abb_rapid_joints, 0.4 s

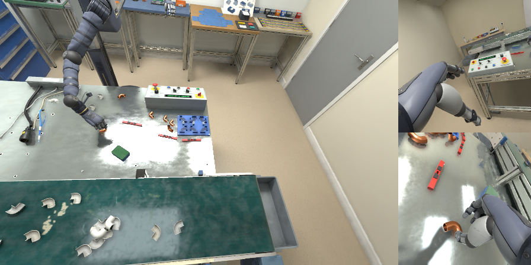R joints -45 37 72 54 88 -59 -62, 36 -778 54, 0 1 -100, 87 -49 0, 20, tips 15 22 124, 15 71 125, 6 43 74, -10 40 66, -21 39 59. L joints 41 57 -31 92 127 -71 -48, 502 221 328, -11 -57 -81, -37 78 -50, 96, tips 15 12 123, 21 -106 124, 4 -106 125, -13 -107 122, -28 -104 102. Torso joints 760. Base. Camera 468 -1481 1011, 18 53 -83, 98 -13 13
T_ROB_R: MoveAbsJ [-44.9,37.5,72.1,54.2,87.6,-59.1,-61.9], vmax, fine, tool0;
T_ROB_R: g_MoveTo 19.7;
T_ROB_R: Set_thumb [15.0,22.5,124.1];
T_ROB_R: Set_index [15.0,71.1,125.5];
T_ROB_R: Set_middle [6.3,43.1,73.8];
T_ROB_R: Set_ring [-9.8,40.4,66.3];
T_ROB_R: Set_little [-21.2,39.3,59.4];
T_ROB_L: MoveAbsJ [40.6,57.1,-31.0,92.1,127.4,-70.9,-48.0], vmax, fine, tool0;
T_ROB_L: g_MoveTo 96.0;
T_ROB_L: Set_thumb [15.1,12.0,123.1];
T_ROB_L: Set_index [21.1,-105.7,124.2];
T_ROB_L: Set_middle [4.0,-106.2,125.3];
T_ROB_L: Set_ring [-12.5,-106.9,121.5];
T_ROB_L: Set_little [-28.1,-104.4,102.2];
Set_torso [760.4];
Set_base [0.0,0.0,0.0];

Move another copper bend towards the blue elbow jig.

T_ROB_R: MoveAbsJ [-40.4,38.3,70.1,47.4,87.6,-57.6,-67.5], vmax, fine, tool0;
T_ROB_R: g_MoveTo 19.4;
T_ROB_R: Set_thumb [15.1,22.4,124.1];
T_ROB_R: Set_index [14.8,70.8,125.4];
T_ROB_R: Set_middle [6.3,43.3,74.0];
T_ROB_R: Set_ring [-9.8,40.0,65.7];
T_ROB_R: Set_little [-21.0,39.3,59.3];
T_ROB_L: MoveAbsJ [40.5,57.1,-31.0,92.1,127.5,-70.9,-48.0], vmax, fine, tool0;
T_ROB_L: Set_index [21.1,-105.6,124.2];
Set_base [-0.1,0.0,0.0];
